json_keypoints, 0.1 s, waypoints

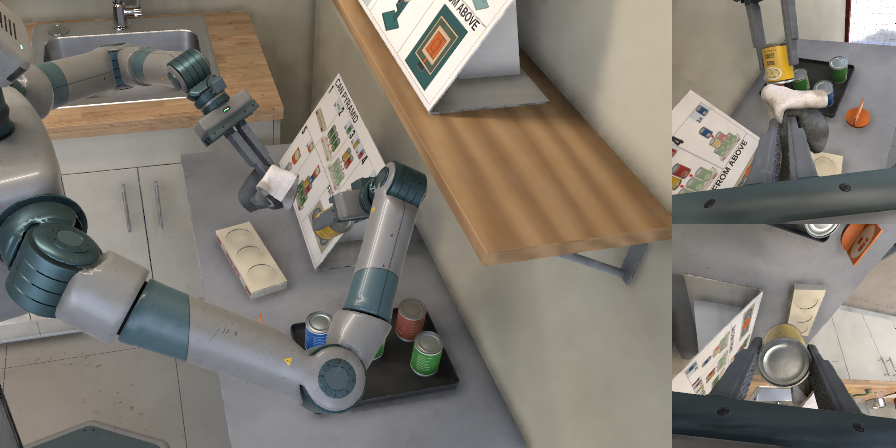R 604 -126 257, -9 64 -76, -99 5 16, 58. L 542 32 288, 36 -69 -63, -93 -33 -17, 10. Base. Camera 7 -1086 1225, 40 64 -65, 87 -49 6
{"right": {"points": [614.9, -202.9, 348.9, 642.6, -128.1, 251.2, 566.2, -123.9, 263.5]}, "left": {"points": [498.1, 114.5, 363.2, 528.0, 26.8, 285.5, 555.5, 36.7, 290.6]}, "base": [0.0, 0.0, 0.000]}

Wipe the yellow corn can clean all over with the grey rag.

{"right": {"points": [615.1, -202.8, 349.8, 637.4, -127.8, 252.7, 570.8, -124.7, 263.3]}, "left": {"points": [497.7, 115.0, 362.6, 529.2, 27.2, 286.0, 553.3, 35.7, 290.5]}, "base": [0.2, 0.1, 0.000]}
